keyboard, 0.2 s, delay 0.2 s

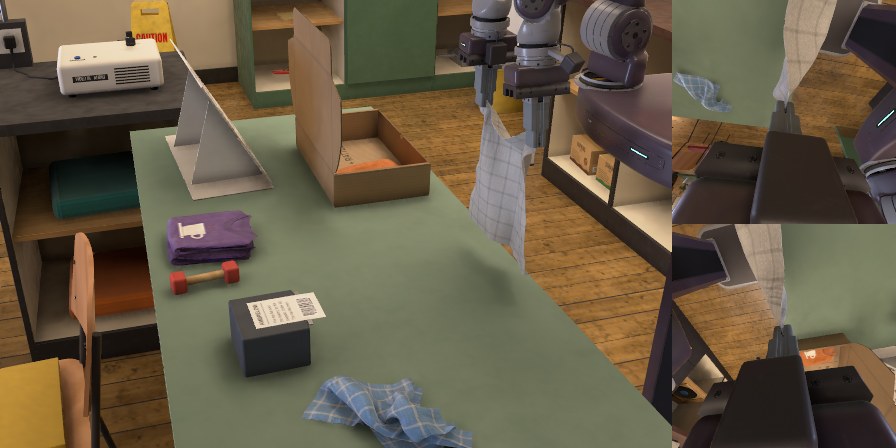R 272 504 1457, 0 100 0, -97 0 -26, 2. L 324 504 1254, 5 98 -17, 97 -1 24, 2. Base. Camera 815, 0 47 89, 100 1 0

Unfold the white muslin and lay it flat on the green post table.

R> x1 L> x2
